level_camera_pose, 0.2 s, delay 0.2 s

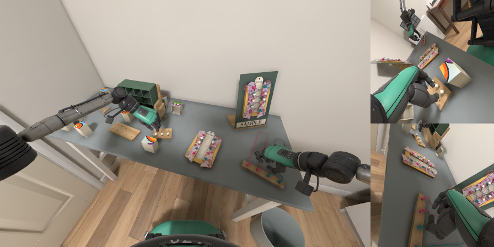R 326 488 229, 7 99 9, -57 -3 82, 7, tips 17 31 107, 18 63 107, 6 43 74, -10 40 66, -21 39 59. L -157 471 411, 14 98 17, -93 7 37, 8, tips 15 -30 125, 15 -63 125, 6 -43 74, -10 -41 66, -21 -39 59. Base. Head 0 41. Camera 537, 0 72 69, 100 0 0
R582622307507599509443497582007t500500500i500500500m500500500r500500500l500500500 L461618353514598517407507537008t500500500i500500500m500500500r500500500l500500500 B500500500 E500500

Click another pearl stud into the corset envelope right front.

Rm499500500l501500500 L461625353514598517407507537008t500501500i500499500m500501499
